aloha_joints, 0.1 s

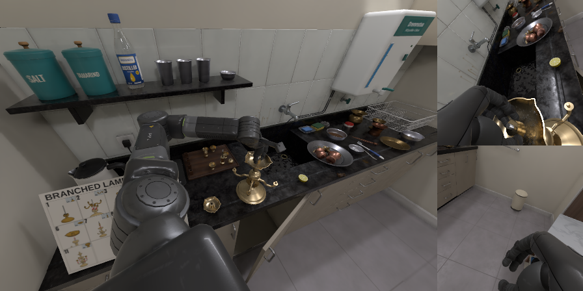R joints 87 123 -99 63 138 -69 -50, 96 -733 221, 9 32 -94, 96 -27 0, 19, tips 15 30 124, 23 64 125, 7 64 125, -10 40 66, -22 39 59. L joints 65 78 -65 124 51 -76 64, 427 367 237, 2 4 -100, -96 -29 -3, 19, tips 16 -29 125, 25 -63 126, 5 -62 126, -10 -43 56, -22 -42 51. Torso joints 383. Base. Head 57 38. Camera 35 70 668, 43 66 -61, 84 -54 0
[1.128, 1.367, -1.137, 2.156, 0.883, -1.324, 1.121, 0.19, 0.016, -0.029, 0.125, 0.025, -0.063, 0.126, 0.005, -0.062, 0.126, -0.010, -0.043, 0.056, -0.022, -0.042, 0.051, 1.522, 2.151, -1.731, 1.100, 2.405, -1.201, -0.870, 0.20, 0.015, 0.030, 0.124, 0.023, 0.064, 0.125, 0.007, 0.064, 0.125, -0.010, 0.040, 0.066, -0.022, 0.039, 0.059, 0.383, 0.000, 0.000, 0.000, 0.998, 0.663]

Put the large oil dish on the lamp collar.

[1.127, 1.367, -1.139, 2.155, 0.883, -1.323, 1.121, 0.22, 0.016, -0.027, 0.125, 0.025, -0.065, 0.126, 0.005, -0.064, 0.126, -0.010, -0.043, 0.056, -0.022, -0.042, 0.051, 1.522, 2.150, -1.731, 1.102, 2.405, -1.200, -0.869, 0.20, 0.015, 0.030, 0.124, 0.023, 0.063, 0.125, 0.006, 0.064, 0.125, -0.010, 0.040, 0.065, -0.022, 0.039, 0.059, 0.383, 0.000, 0.000, 0.000, 0.998, 0.663]
